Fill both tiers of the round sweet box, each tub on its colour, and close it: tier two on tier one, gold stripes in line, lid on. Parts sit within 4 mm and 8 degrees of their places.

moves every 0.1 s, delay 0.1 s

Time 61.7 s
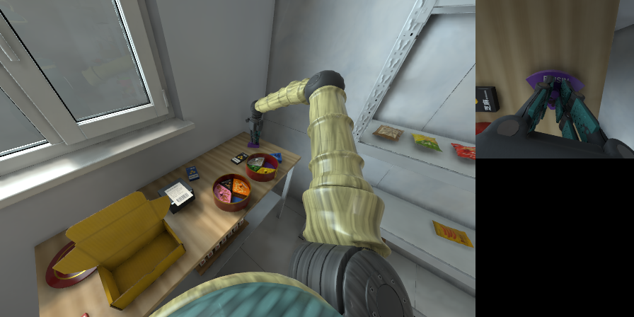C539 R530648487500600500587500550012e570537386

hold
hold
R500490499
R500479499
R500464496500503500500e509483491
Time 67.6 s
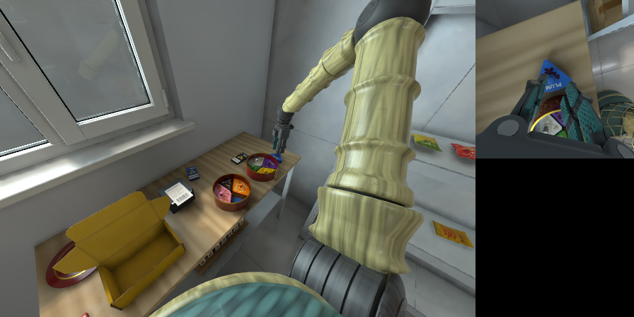C539 R562637446500600500523500403035e579496360

hold
hold
hold
hold
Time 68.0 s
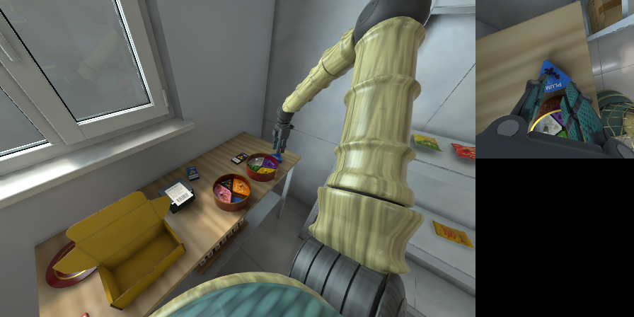C538 R562636446500600500523500403035e579496360

hold
hold
R500499503500491500500
R501498506500483500500
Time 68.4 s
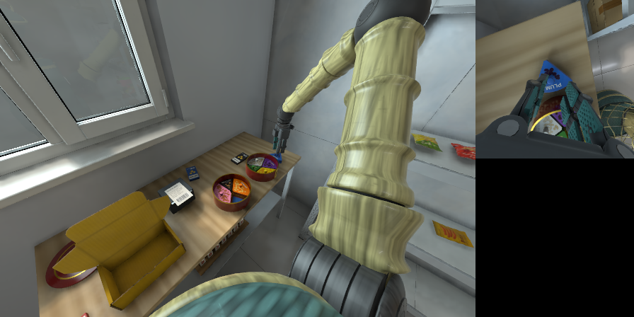C539 R562637446500600500523500403035e579496360

R502499507500480500500e517510501
R501500506501481500500e517510501
R500500504501488500500e510507501
R499500501500495500500
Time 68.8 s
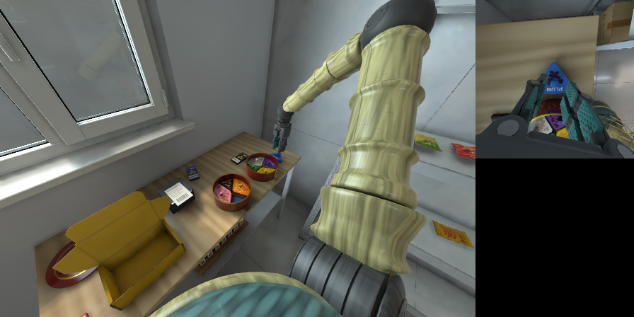C539 R562637448500600500548500412035e586500360

hold
hold
hold
R500499500
R500502500
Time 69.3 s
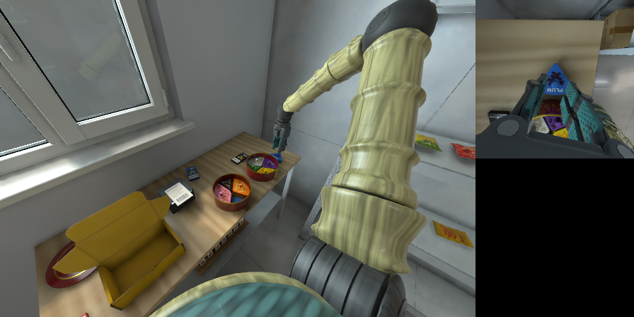C539 R562637449500600500552500414035e586500361

R499508499
R499515499
R500520500
R500520500
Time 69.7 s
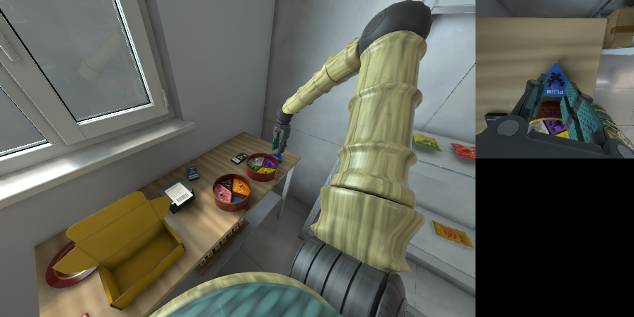C539 R562640449500600500552500414035e586502362

R500516499e500509507
R500509499e502506504
Re501502501
hold
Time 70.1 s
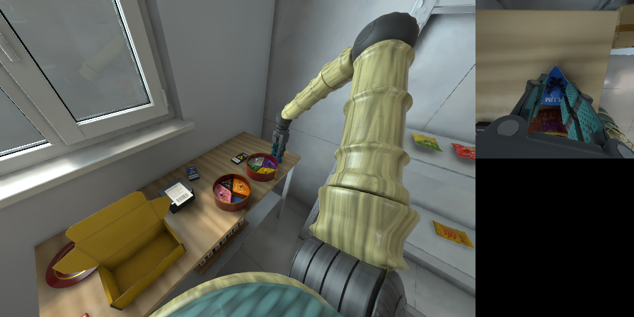C539 R562648449500600500552500414035e585506365

hold
R499499499500500500465
hold
hold
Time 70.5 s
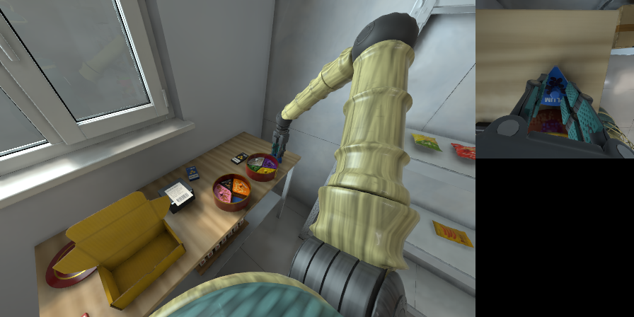C539 R562648449500600500552500414035e585506365

R500500500
hold
hold
hold
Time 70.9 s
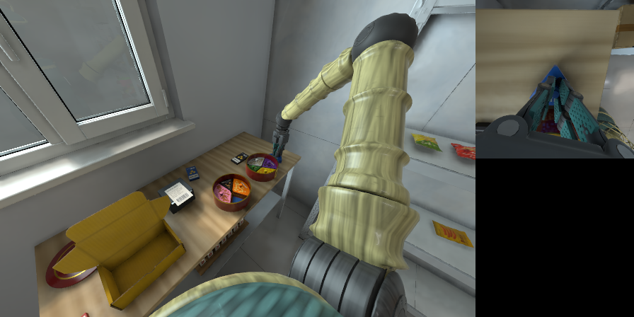C539 R562648449500600500552500414011e585506365

hold
R499490499
R499478499e502488491
R499462499e504481484
R497452495500499499500e504477479
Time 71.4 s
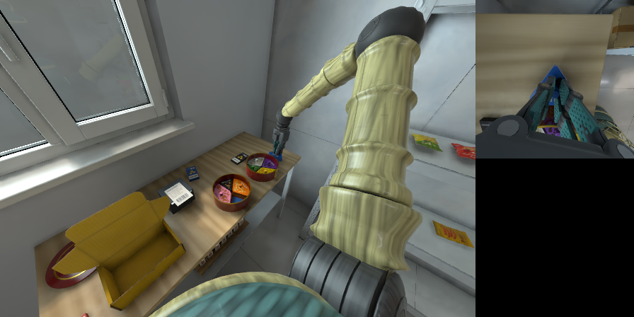C539 R562644449500600500552500414011e585504363

R487456482500493499500e502474475
R476468468500486500500e501474475
R468483458500481500500e500478478
R464492453500478500500e501482482
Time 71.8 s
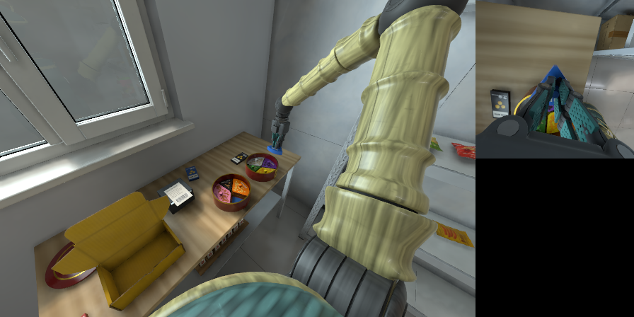C539 R555626439500600501563501422011e586492353

R463498451499477500500e500485484
R464499452499477500500e499487485
R464499451499477500500e498488485
R463497450499477500500e497488487
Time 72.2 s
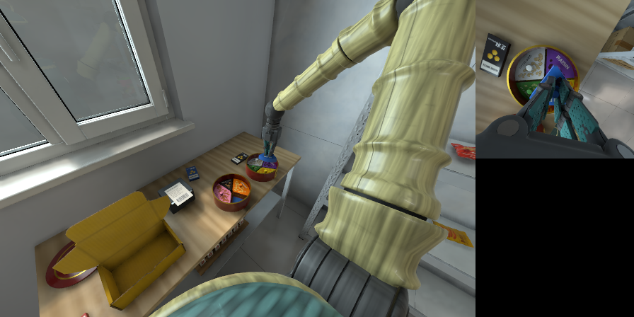C539 R540625419500600501585500448011e585484345

R462497450499477500500e496489489
R463500451499478501500e494490491
R463502451499478501500e492492493
R463502451500477500500e490493496
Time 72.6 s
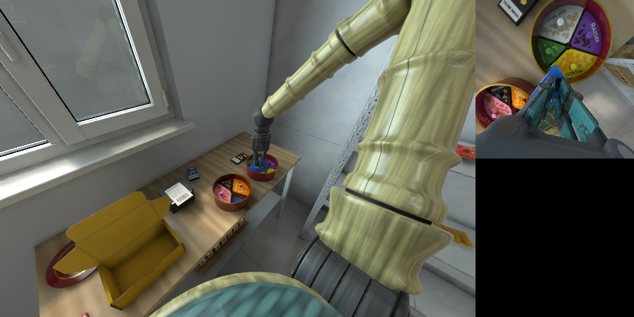C539 R524625398500600500598500479011e582479340

R463502451500477500500e487494498
R463503451499477501500e484494500
R465504454499479501500e483496502
R469504459499481500500e483497503
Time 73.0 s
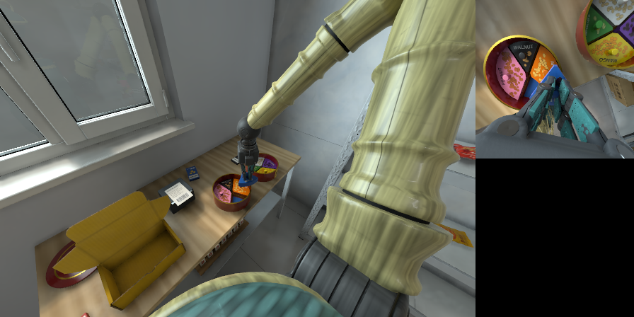C539 R509626377501600501599499513011e575475338

R476503469499486501500e486498503
R484501480499490501500e492499503
R492500490e498501503
R497501497e501502502
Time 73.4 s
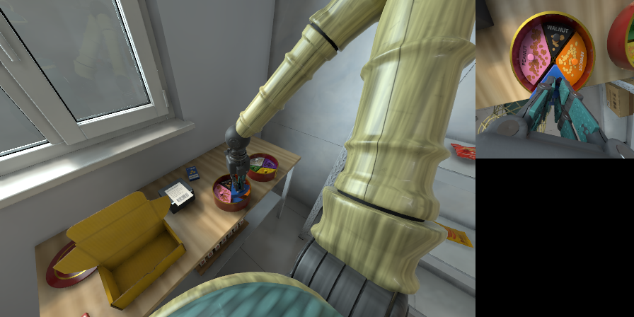C538 R500627365500600500595500532011e568473339

hold
hold
hold
hold
R499510499
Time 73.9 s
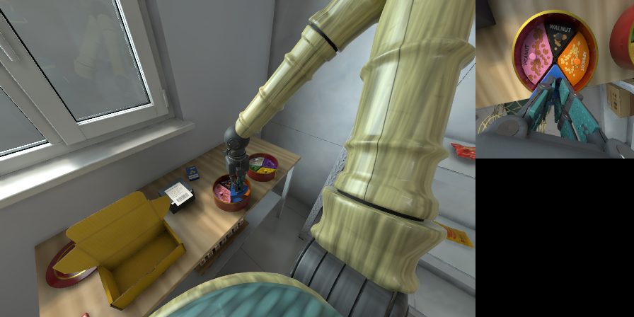C539 R500627365500600500595500531011e568474339

R499521499
R500529498e471506517
R501531497e468507517
R502526497e470506514
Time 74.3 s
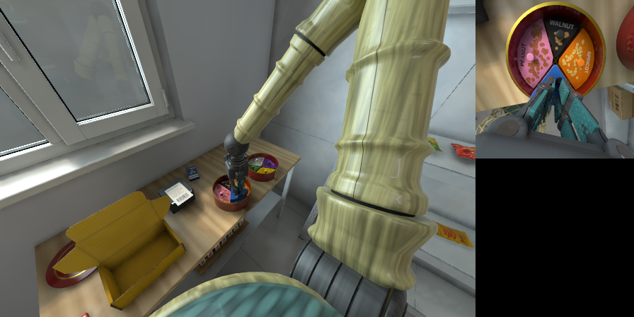C539 R500635365500600500595500531011e561475344

R501518498e477504510
R500513499e482503507
R500511499e485504506
R500507499
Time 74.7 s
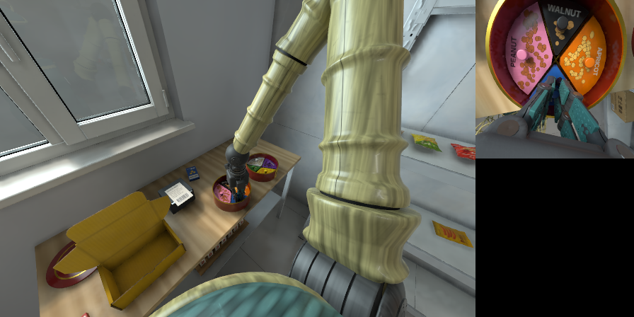C538 R500644364500600500595500531011e549477349

hold
hold
R500503500500500500511
hold
